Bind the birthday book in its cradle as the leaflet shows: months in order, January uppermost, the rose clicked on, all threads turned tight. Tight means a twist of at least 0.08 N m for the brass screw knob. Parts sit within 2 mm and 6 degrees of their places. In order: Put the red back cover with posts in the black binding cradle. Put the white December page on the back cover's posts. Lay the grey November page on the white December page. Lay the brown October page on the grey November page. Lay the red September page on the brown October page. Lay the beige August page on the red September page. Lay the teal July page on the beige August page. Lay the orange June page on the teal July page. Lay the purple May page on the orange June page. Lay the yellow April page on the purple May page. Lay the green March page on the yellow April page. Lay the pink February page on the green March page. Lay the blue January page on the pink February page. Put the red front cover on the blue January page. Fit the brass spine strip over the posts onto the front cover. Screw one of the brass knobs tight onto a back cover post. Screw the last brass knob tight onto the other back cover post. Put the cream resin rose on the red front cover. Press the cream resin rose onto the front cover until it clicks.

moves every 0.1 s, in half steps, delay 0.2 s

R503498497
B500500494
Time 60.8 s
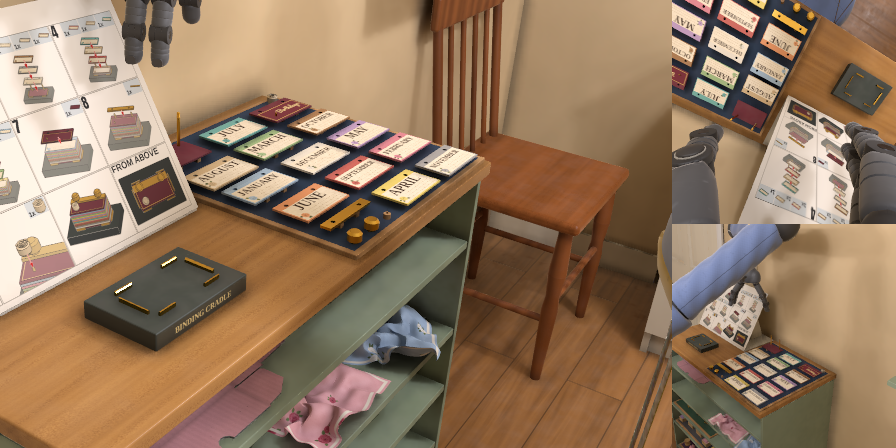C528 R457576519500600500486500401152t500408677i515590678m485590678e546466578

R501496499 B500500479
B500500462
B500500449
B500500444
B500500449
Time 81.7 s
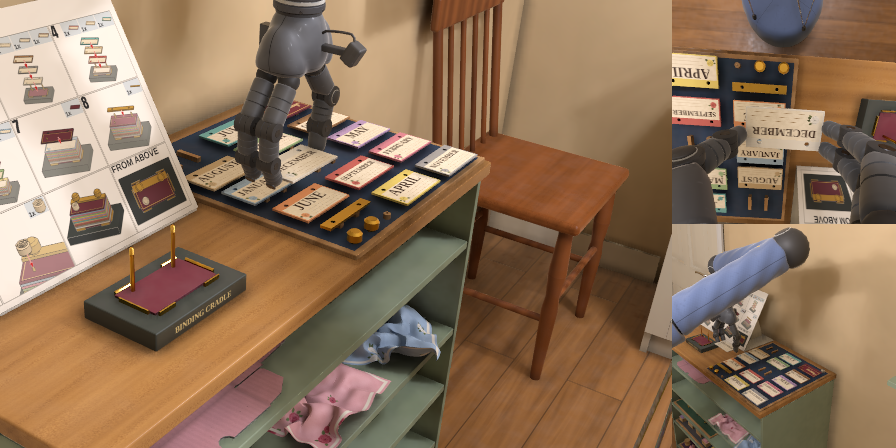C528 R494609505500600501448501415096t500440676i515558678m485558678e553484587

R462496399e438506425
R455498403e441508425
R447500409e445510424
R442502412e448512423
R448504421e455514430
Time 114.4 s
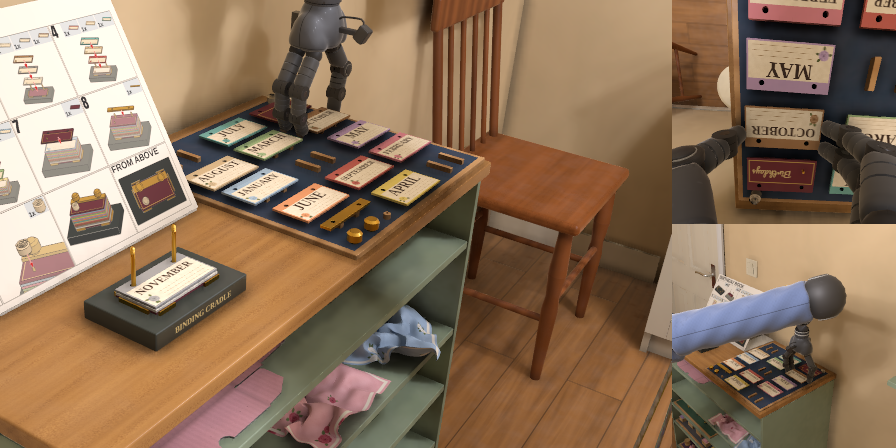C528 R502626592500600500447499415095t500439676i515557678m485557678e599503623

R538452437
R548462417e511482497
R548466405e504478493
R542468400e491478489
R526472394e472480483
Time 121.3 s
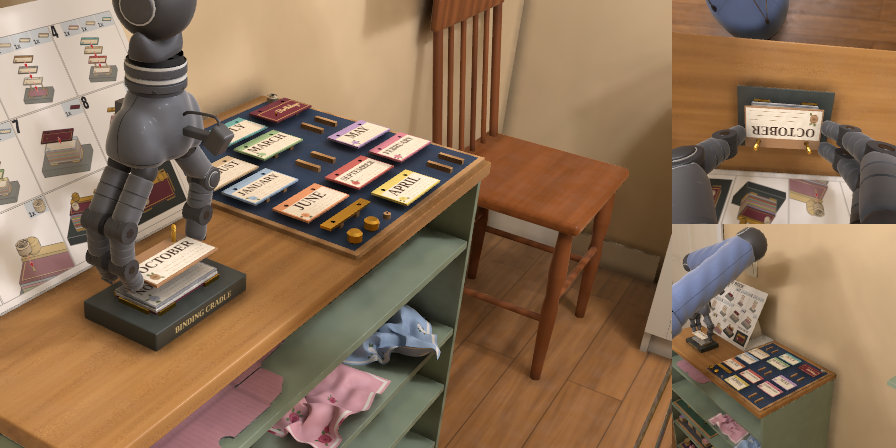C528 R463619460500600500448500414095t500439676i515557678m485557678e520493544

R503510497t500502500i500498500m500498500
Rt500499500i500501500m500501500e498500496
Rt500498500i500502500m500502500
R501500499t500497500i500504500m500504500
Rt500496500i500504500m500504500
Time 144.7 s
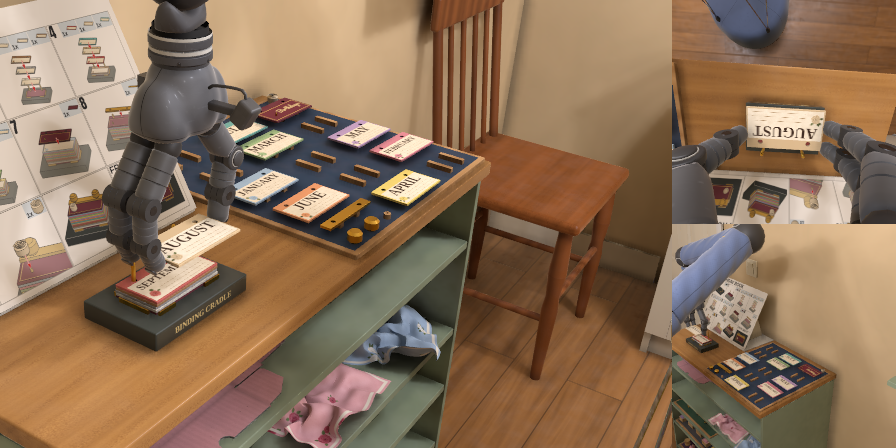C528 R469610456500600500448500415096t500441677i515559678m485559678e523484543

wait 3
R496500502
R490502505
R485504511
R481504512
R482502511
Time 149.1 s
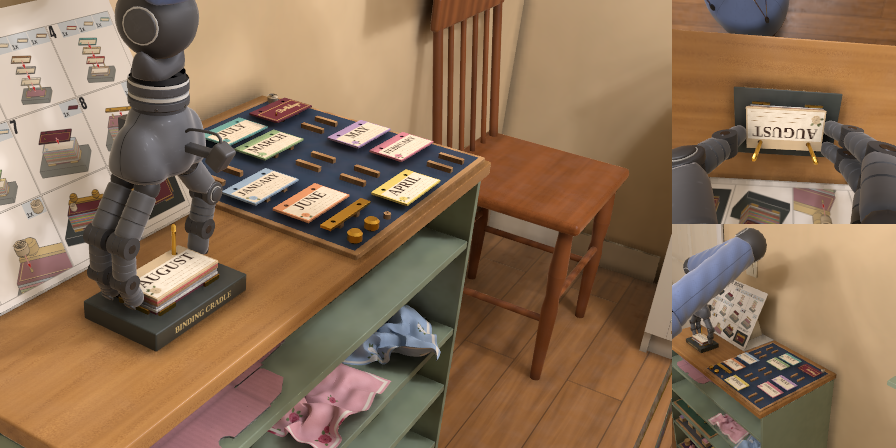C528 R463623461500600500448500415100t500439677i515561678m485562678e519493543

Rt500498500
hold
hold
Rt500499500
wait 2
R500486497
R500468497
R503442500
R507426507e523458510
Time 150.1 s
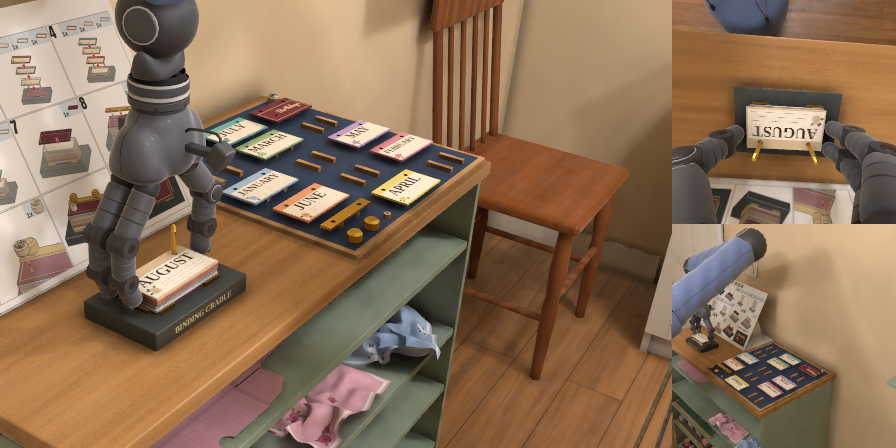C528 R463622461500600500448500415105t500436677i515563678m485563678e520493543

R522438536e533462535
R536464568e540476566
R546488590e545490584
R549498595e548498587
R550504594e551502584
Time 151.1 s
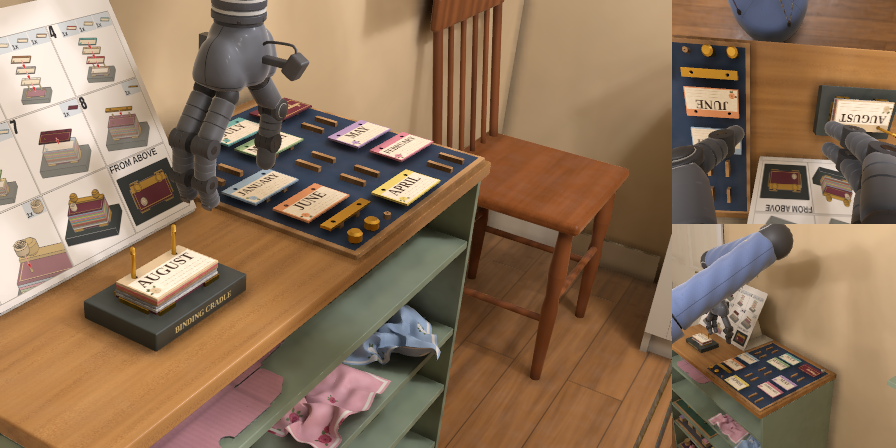C528 R481609494499600500448500415105t500436677i515563678m485563678e543482574

R549502592e569508573
R547502594e572510570
R540504596e570512566
R531506598e567516560
R508508599e556518548
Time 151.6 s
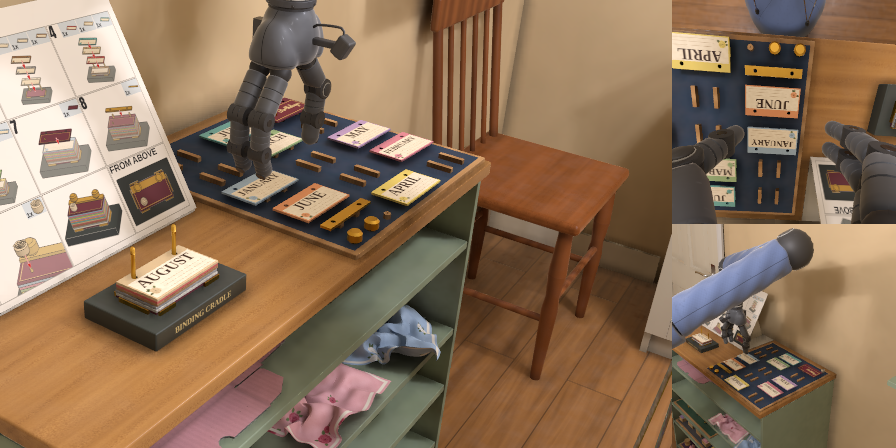C528 R494610520500600500448499415105t500436677i515563678m485563678e562484594

R487510598e540520536
R464512591e520520523
R445512585e502516510
R435512581
R432512579
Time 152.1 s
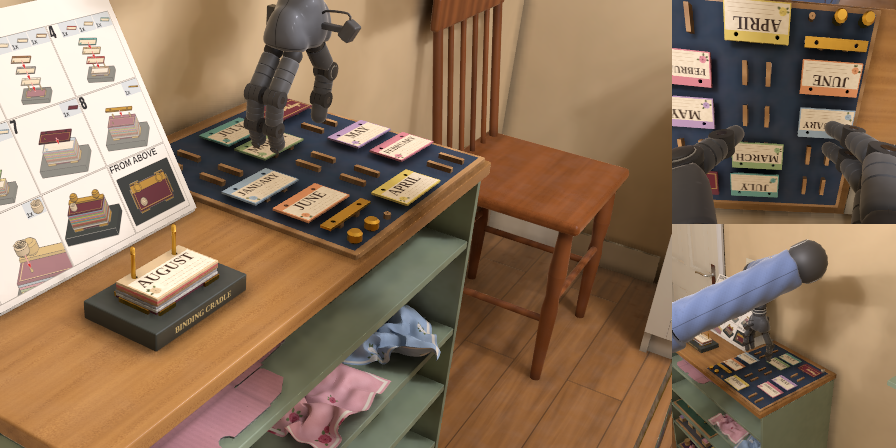C528 R494613546500600499448499415105t500436677i515563678m485563678e575488606

R435514576
R439512571e474514490
R449508556
R462504539
R478502521
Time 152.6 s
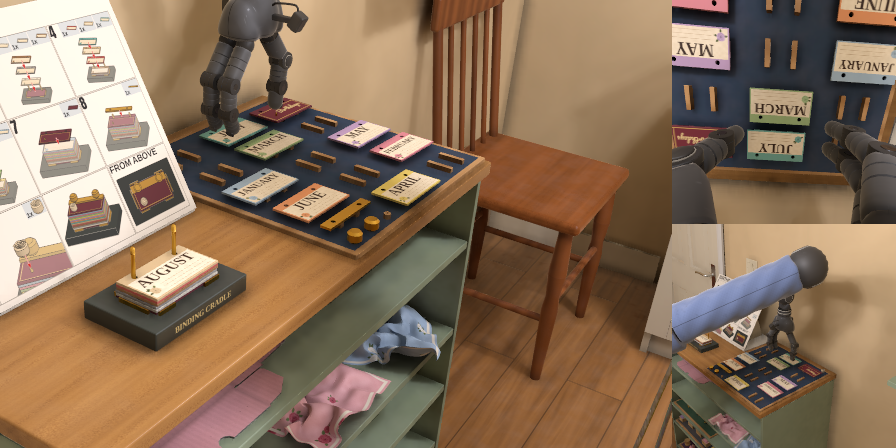C528 R476618568501600499448500415105t500436677i515563678m485563678e571492605

R489498509
hold
hold
hold
hold
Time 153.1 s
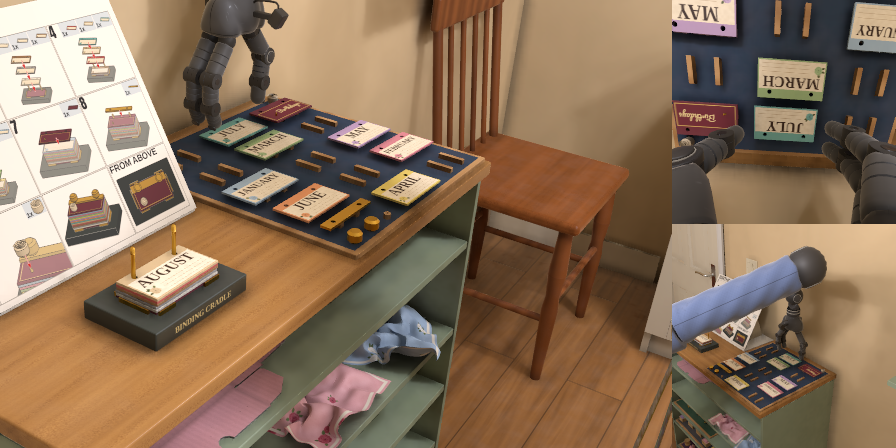C528 R471619575501600500448500415105t500436677i515563678m485563678e568493604

R500498497
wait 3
R499504499
R496516502500502500500e490532508
R496526502e492546515
R496530502e489546512
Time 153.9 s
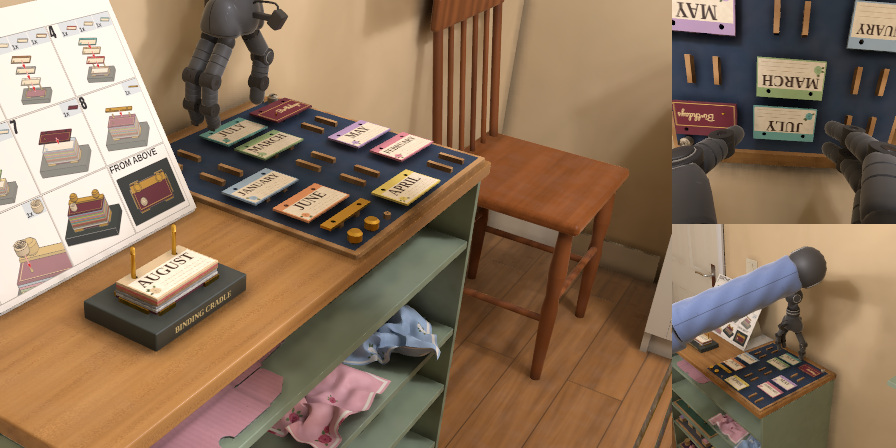C528 R470619574500600500448500415105t500436677i515563678m485563678e568494604

R497524500e492530506
R503520497e493518502
R503512497
R503508497
R501504499
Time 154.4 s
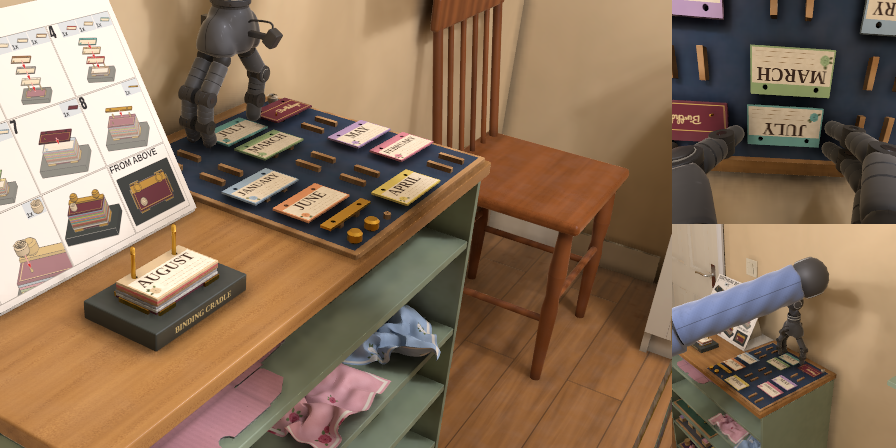C528 R469627575500600500447500415105t500436677i515563678m485563678e566501606

hold
hold
Rt500504500i500495500m500495500
Rt500505500m500494500
Ri500494500
Ri500494500m500494500
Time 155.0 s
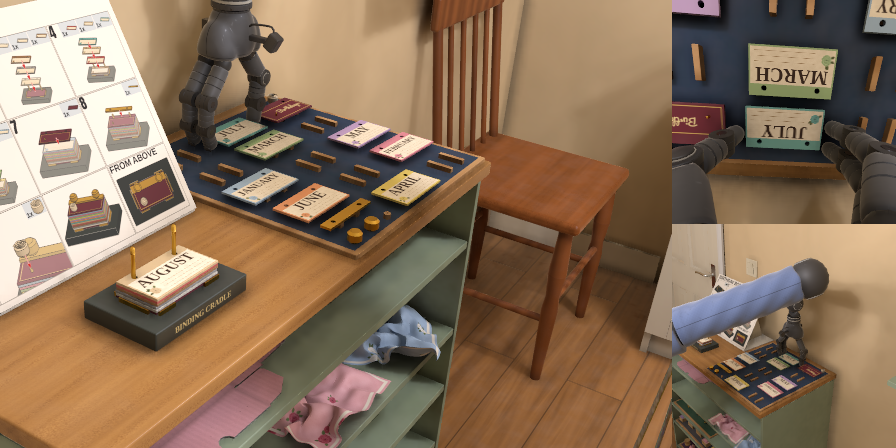C528 R469628575500600499447499415103t500436677i515562678m485562678e566502607

Rt500503500
Rt500499500i500498500m500498500
Rt500502501i500497501m500497501
Rt500506501i500494501m500494501
Rt500508501i500493501m500493501
Rt500507500
Rt500508500i500492500m500492500
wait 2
R504490498
R506474497
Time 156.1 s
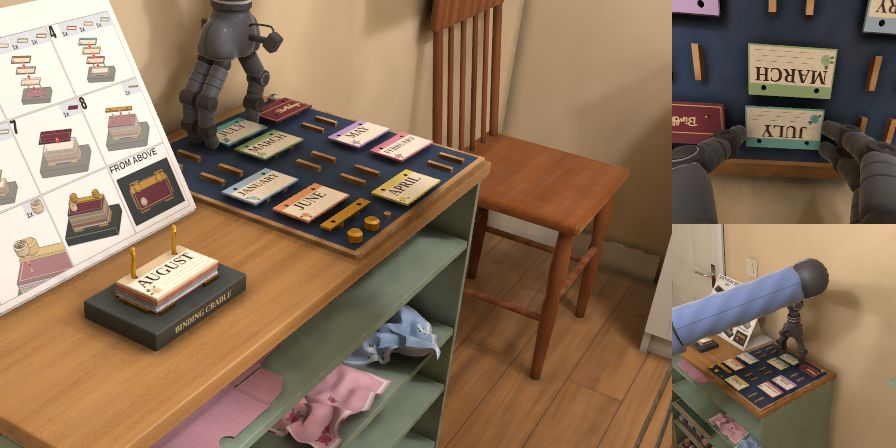C528 R469628575500600499447499415096t500440677i515558678m485558678e566502607

R515458484
R528452466
R547458442e520478505
R564470426e522480506
R570476420e522486509
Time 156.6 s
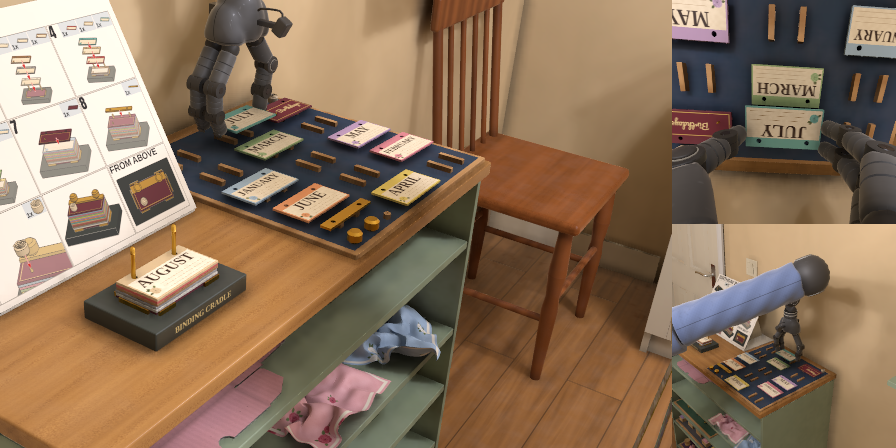C528 R473620570500600500447500415096t500439677i515557678m485558678e569499607

R571476418e519488506
R572476414e514486502
R569476411
R556478405
R541480397
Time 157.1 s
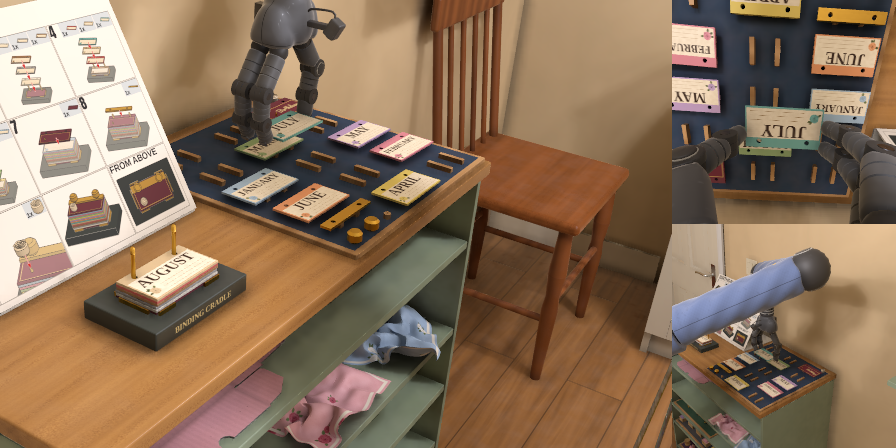C528 R492614549499600501447500415095t500439677i515557678m485558678e575493608

R523482391e456484463
R507486388e442482451
R490488386e432488444
R480490388e428494440
R476490389e429496436
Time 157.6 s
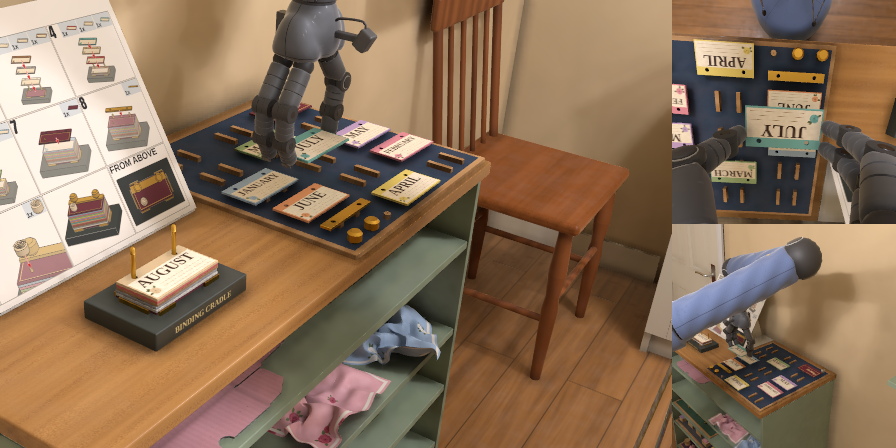C528 R499610522500600501447501415095t500439677i515557678m485558678e567488600

R477492388e430496431
R475492391e433498428
R470492392499498501500e435500425
R462496396e437504424
R455498398e438508420
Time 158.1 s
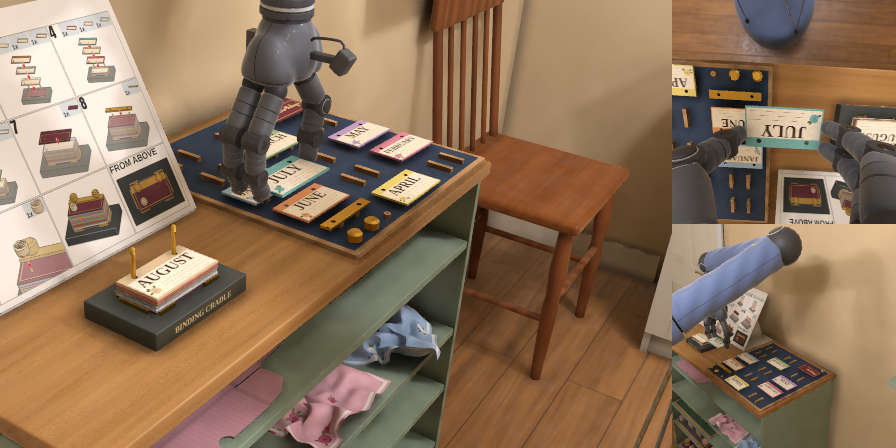C528 R491608493500600501447501415095t500439677i515557678m485558678e547485581

R448500402e441510420
R443502408e445512421
R443502419e452514425
R452504430e461514435
R465502447
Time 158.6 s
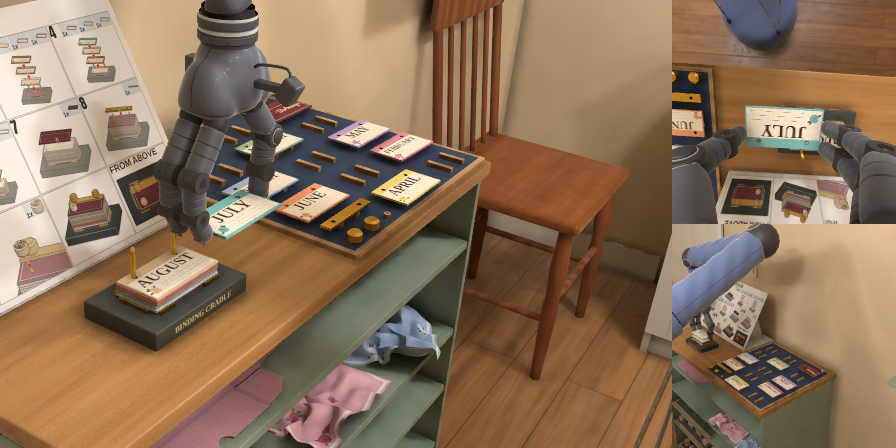C528 R477608467501600501448501415095t500439677i515557678m485558678e530485558

R475502462
R486502477
R492500488
R498498493
R501498496
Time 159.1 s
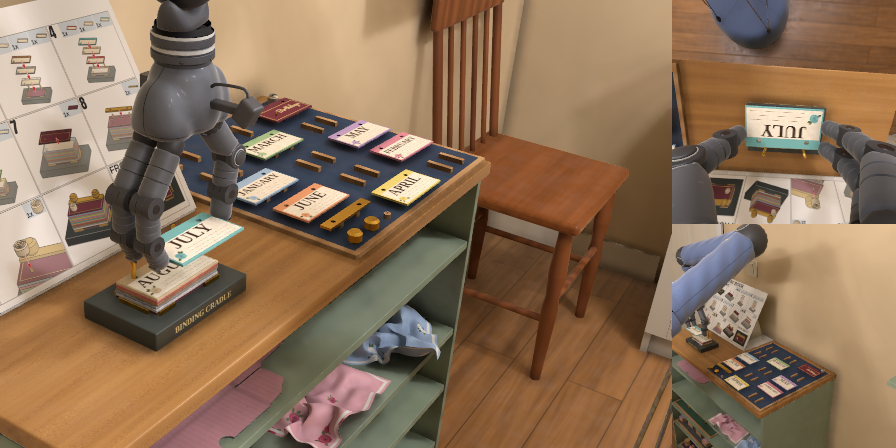C528 R469610457500600500448500415095t500439677i515557678m485558678e522488545

hold
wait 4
R496500502
R488502505500498500500
R482502508
R479502511
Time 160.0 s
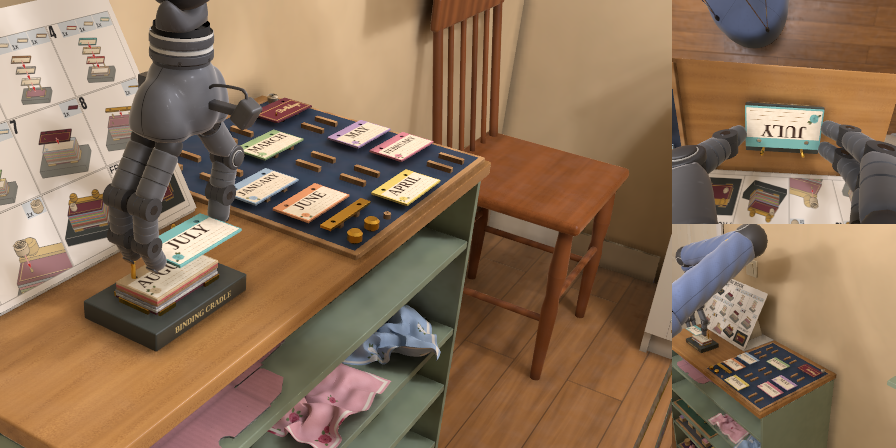C528 R469610457500600500448500415095t500439677i515557678m485558678e522488545

R479502511
R482502508
R488504505
R493504502
R499504499e498500496
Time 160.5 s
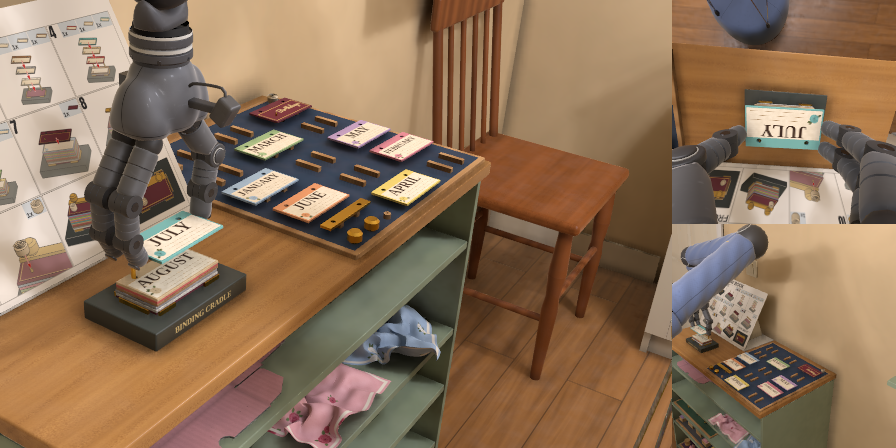C528 R464611460500600500449500414095t500439677i515557678m485558678e522490545

R501504499
R501504499
R501504499
R501504499
R501504499
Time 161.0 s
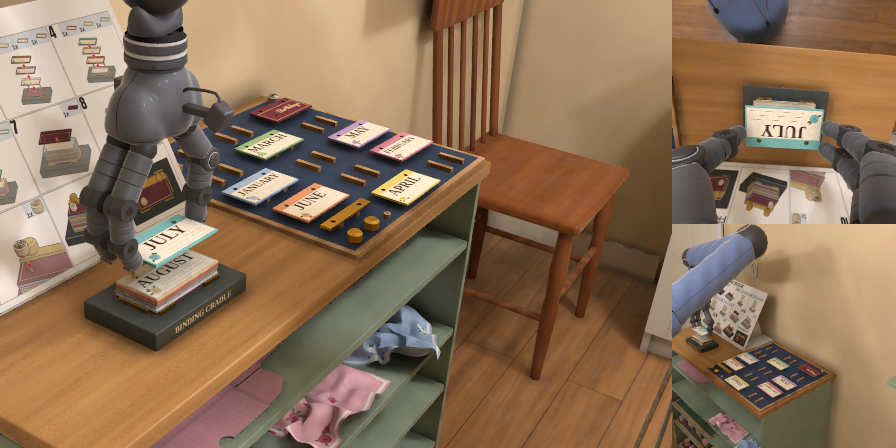C528 R462612460500600500448500414095t500439677i515557678m485557678e521490545

R500504497
R500502494
R503500494
R506500497
R504500501
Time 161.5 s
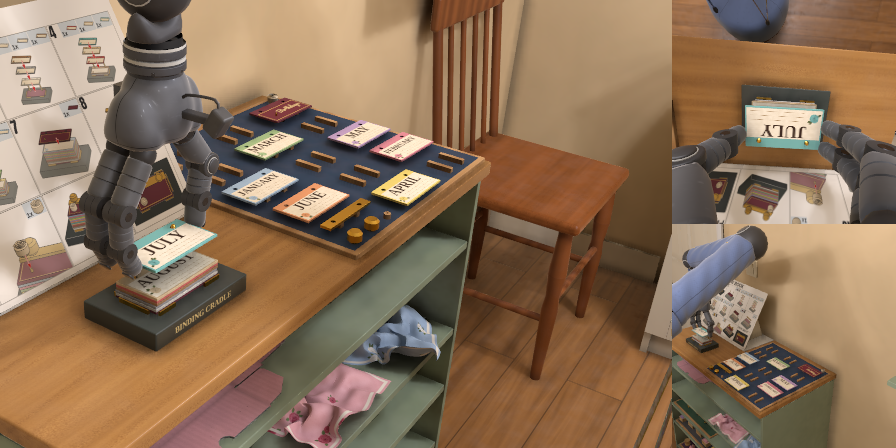C528 R462614460500600500448500414095t500439677i515557678m485557678e521491544

R501500501
R500500500
R499500499
R500502497
R501502496
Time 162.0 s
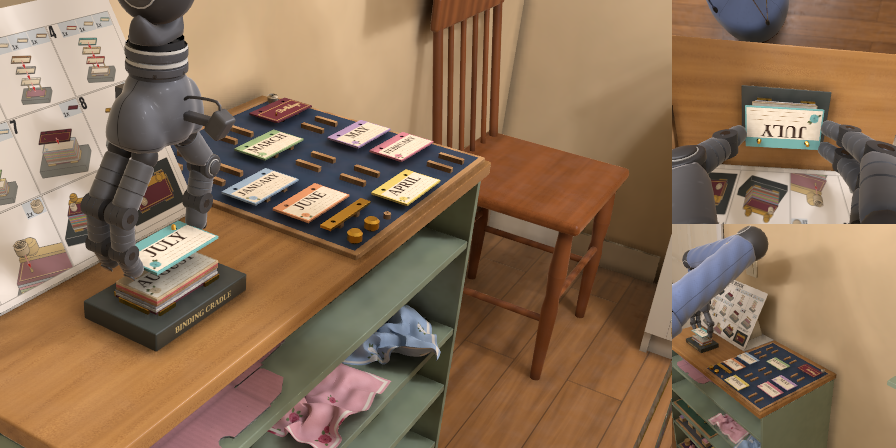C528 R463614460500600500448500414095t500439677i515557678m485558678e521491545

hold
R501500499
hold
hold
hold
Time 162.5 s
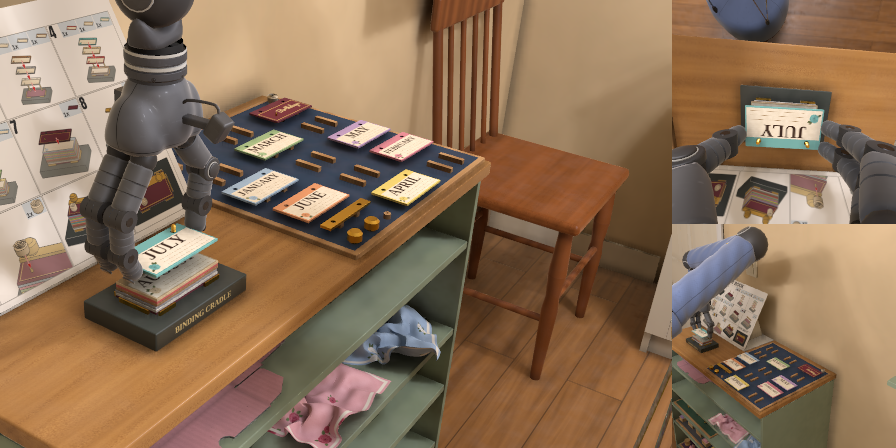C528 R462615460500600500448500414095t500439677i515557678m485557678e521492545

R501510499
R501522499
R501528499
R501526499t500506500i500495500m500495500
R503516497t500502500i500498500m500498500
Rt500499500i500501500m500501500
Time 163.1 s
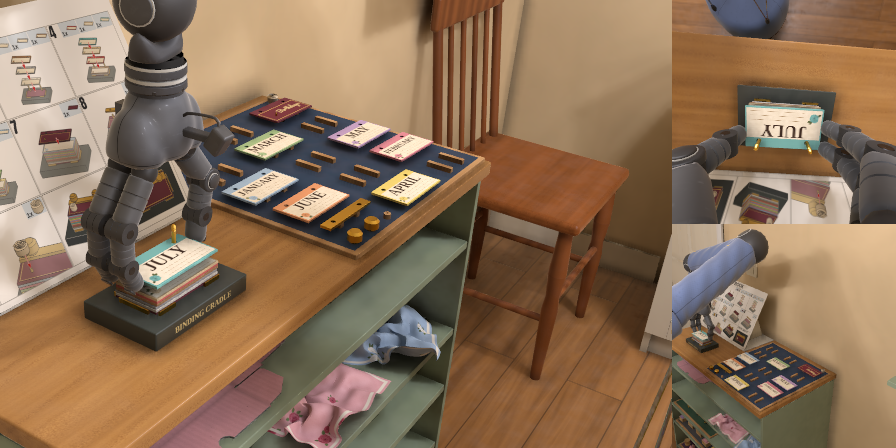C528 R462619460500600500448500414096t500439677i515557678m485557678e519494545

R501500499t500498500i500502500m500502500
Rt500497500i500503500m500503500
Rt500497500i500504500m500504500
Ri500503500m500503500
Rt500499500
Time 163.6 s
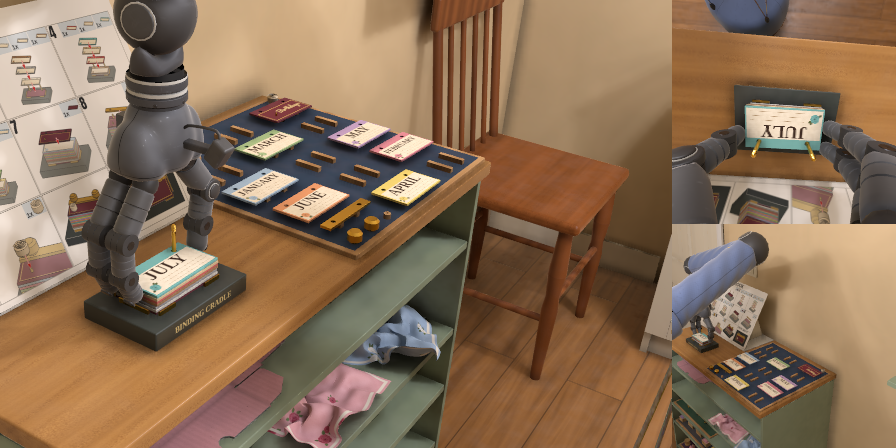C528 R463622461500600500448500414100t500437677i515560678m485560678e519496545

Ri500501500m500501500
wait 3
R501486496
R501470496
R503446500e513468498
R507432507e522456506
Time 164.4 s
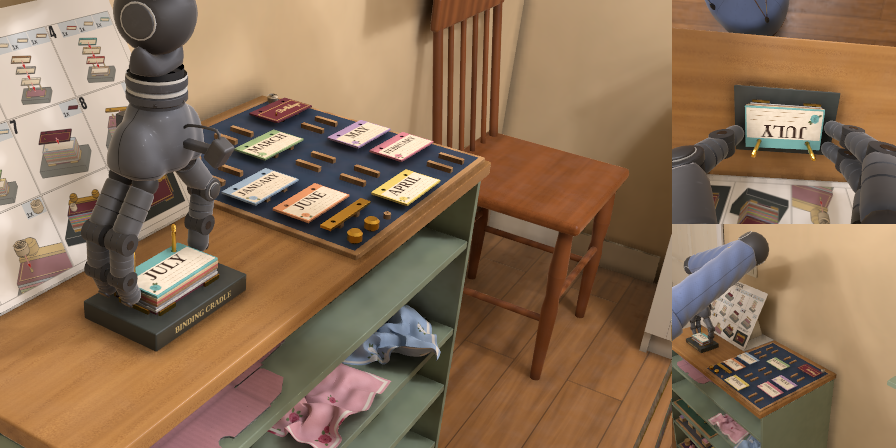C528 R463621460500600500449500414105t500435677i515562678m485563678e519496545

R524440533
R543464563
R554488581
R557504583e544498580
R557512581e545500576
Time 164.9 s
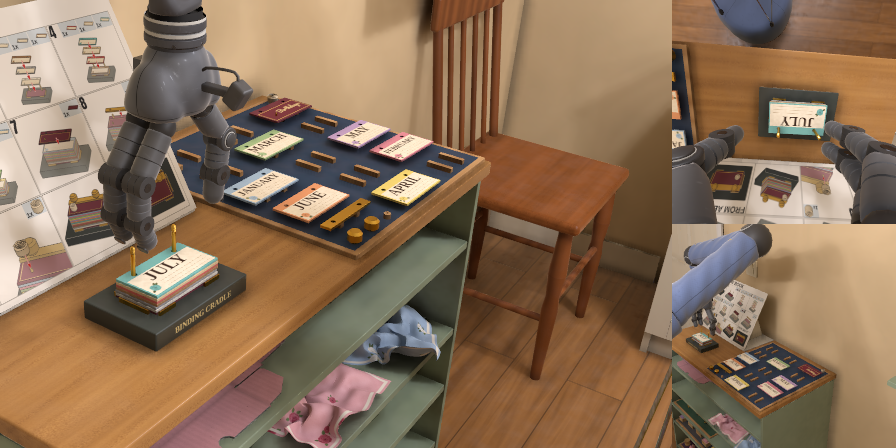C528 R468608468499600500448500414105t500435677i515562678m485563678e527487553

R558514579e546506574
R557516581501502499500e549512577
R557518583e552514577
R557520581e553516575
R557522581e556518572
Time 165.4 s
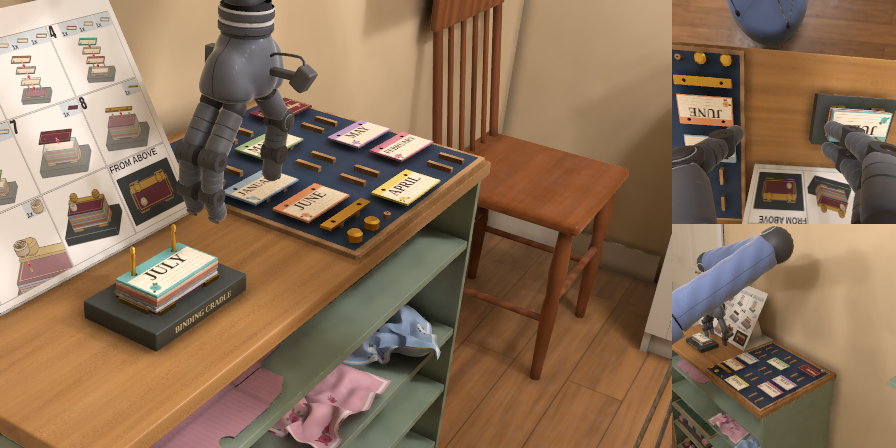C528 R483611490499600500448499414105t500435677i515562678m485563678e540487574

R554520578e557520571
R550518572e556518564
R541514556e545514549
R530510538501502499500e531510531
R518504522e518510519
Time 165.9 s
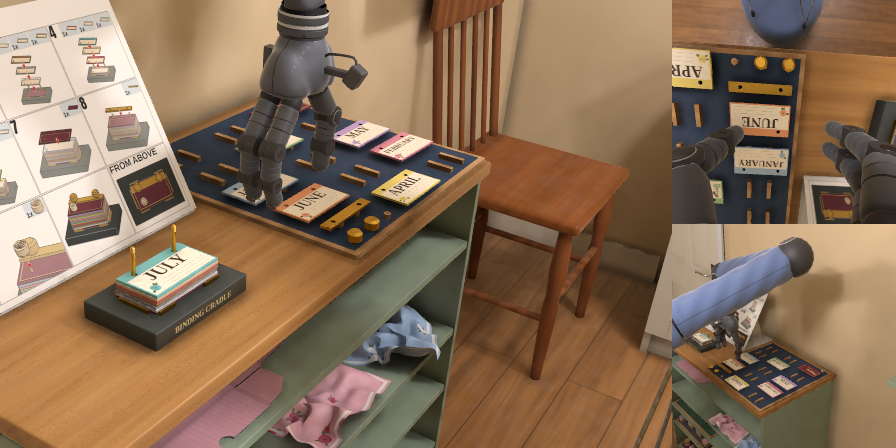C528 R497617512499600500448499415105t500435677i515562678m485563678e556491594

R509500511e511508512
Re503504506
R501498499
hold
hold
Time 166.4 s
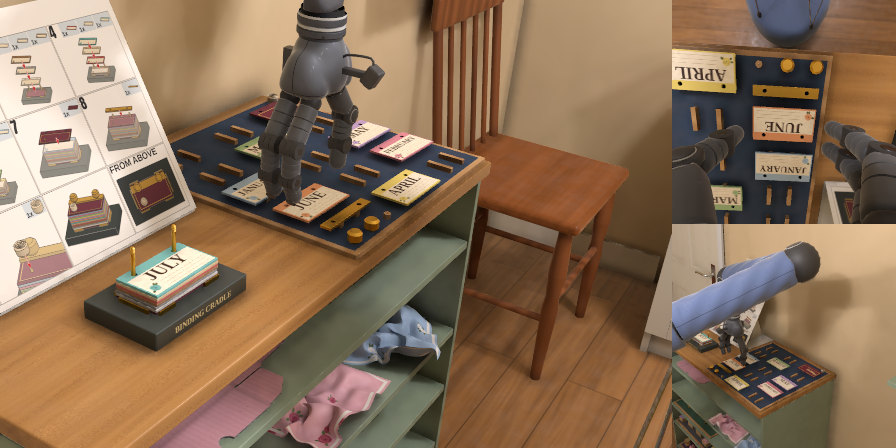C528 R502619518500600500447500415105t500435677i515562678m485563678e561492598

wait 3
R497506500
R494516503500498500500
R494526503
R497528503
R500526500
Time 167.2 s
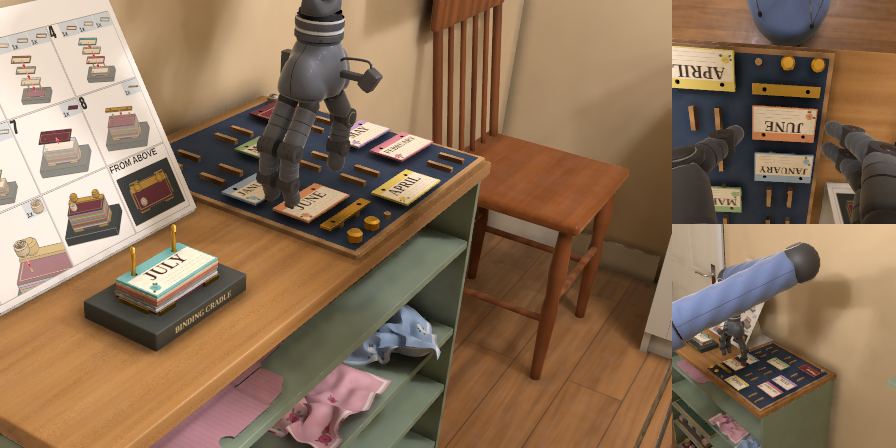C528 R501621518500600500448500415105t500435677i515562678m485563678e560493598

R500520497
R500512497
R501508499
R503504497
hold
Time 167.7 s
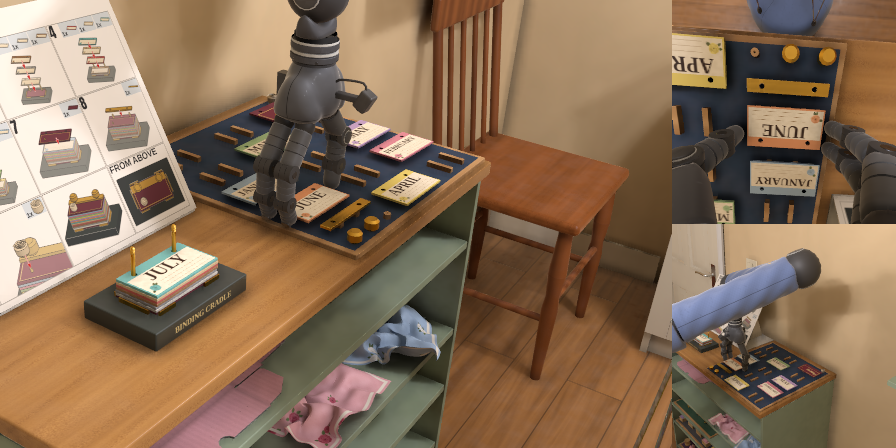C528 R501627519500600500448500415105t500435677i515562678m485563678e558498599

hold
Rt500505499i500495500m500495500
Rm500494500
Rt500505500i500494500
Rt500503500i500495500m500495500
Rt500499501i500499501m500498501
